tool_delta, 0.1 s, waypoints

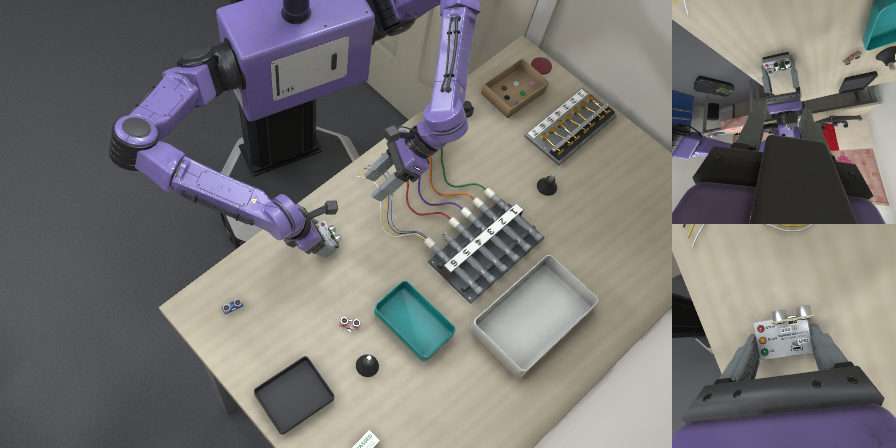R 10 1562 782, 39 89 23, 50 0 -87, 69. L 127 1393 825, -62 72 -30, 20 -23 -95, 49. Base. Camera 1580, 3 89 46, 100 -3 0

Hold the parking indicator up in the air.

R521500466500500500490 L499500503 B500500500
